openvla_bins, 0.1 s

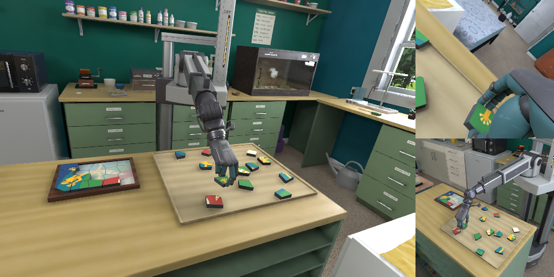R 61 137 778, -9 92 39, 50 38 -78, 36, tips 15 20 122, 24 70 123, 7 71 123, -8 28 65, -17 31 56. Base. Camera 490, 9 -92 -38

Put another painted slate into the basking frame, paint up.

120 127 128 126 142 133 57 128 128 128 128 128 128 128 128 128 128 128 128 128 128 128 128 128 128
